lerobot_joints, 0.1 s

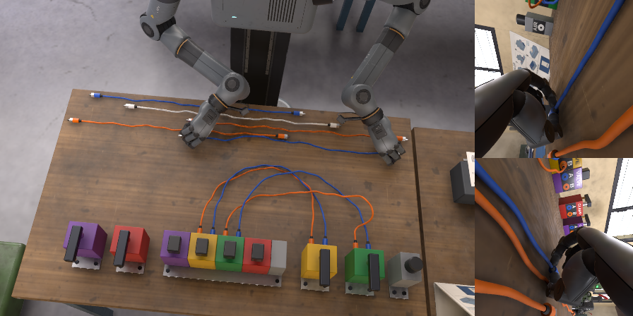R joints -11 26 -56 114 -56 -99 53, 360 -195 7, 5 -68 -73, 96 -16 22, 2, tips 15 31 108, 25 56 110, 6 44 75, -13 40 67. L joints -35 53 -22 122 -40 -70 61, 351 445 8, 3 68 -73, -96 -19 -22, 2, tips 17 -32 107, 25 -56 109, 6 -43 74, -13 -41 66. Torso joints 710. Base. Camera 992 -3 1234, -43 -2 -90, -10 99 2
{"right_j1.pos": -10.5, "right_j2.pos": 26.0, "right_j3.pos": -56.2, "right_j4.pos": 113.8, "right_j5.pos": -56.4, "right_j6.pos": -99.2, "right_j7.pos": 52.8, "right_grip.pos": 2, "right_thumb_x.pos": 15.3, "right_thumb_y.pos": 31.3, "right_thumb_z.pos": 108.2, "right_index_x.pos": 24.7, "right_index_y.pos": 56.1, "right_index_z.pos": 109.9, "right_middle_x.pos": 5.6, "right_middle_y.pos": 43.5, "right_middle_z.pos": 74.6, "right_ring_x.pos": -13.1, "right_ring_y.pos": 39.9, "right_ring_z.pos": 66.6, "left_j1.pos": -34.7, "left_j2.pos": 52.7, "left_j3.pos": -22.0, "left_j4.pos": 121.5, "left_j5.pos": -39.7, "left_j6.pos": -69.6, "left_j7.pos": 60.5, "left_grip.pos": 2, "left_thumb_x.pos": 17.0, "left_thumb_y.pos": -31.9, "left_thumb_z.pos": 107.4, "left_index_x.pos": 24.8, "left_index_y.pos": -56.5, "left_index_z.pos": 109.1, "left_middle_x.pos": 5.6, "left_middle_y.pos": -43.5, "left_middle_z.pos": 74.3, "left_ring_x.pos": -13.1, "left_ring_y.pos": -40.5, "left_ring_z.pos": 65.7, "t1.pos": 709.5, "forward.pos": 0.0, "left.pos": 0.0, "turn_left.pos": 0.0}

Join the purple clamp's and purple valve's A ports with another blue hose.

{"right_j1.pos": -10.1, "right_j2.pos": 27.9, "right_j3.pos": -55.2, "right_j4.pos": 117.3, "right_j5.pos": -55.2, "right_j6.pos": -98.0, "right_j7.pos": 49.6, "right_grip.pos": 0, "right_thumb_x.pos": 18.9, "right_thumb_y.pos": 42.6, "right_thumb_z.pos": 103.1, "right_index_x.pos": 24.3, "right_index_y.pos": 45.8, "right_index_z.pos": 103.3, "right_middle_x.pos": 5.6, "right_middle_y.pos": 43.5, "right_middle_z.pos": 72.5, "right_ring_x.pos": -13.1, "right_ring_y.pos": 39.9, "right_ring_z.pos": 64.6, "left_j1.pos": -31.8, "left_j2.pos": 51.9, "left_j3.pos": -25.0, "left_j4.pos": 125.4, "left_j5.pos": -39.9, "left_j6.pos": -73.4, "left_j7.pos": 55.8, "left_grip.pos": 0, "left_thumb_x.pos": 19.6, "left_thumb_y.pos": -46.6, "left_thumb_z.pos": 100.1, "left_index_x.pos": 23.8, "left_index_y.pos": -44.2, "left_index_z.pos": 99.9, "left_middle_x.pos": 5.6, "left_middle_y.pos": -43.5, "left_middle_z.pos": 71.8, "left_ring_x.pos": -13.1, "left_ring_y.pos": -40.5, "left_ring_z.pos": 63.2, "t1.pos": 709.0, "forward.pos": -0.1, "left.pos": 0.0, "turn_left.pos": 0.0}
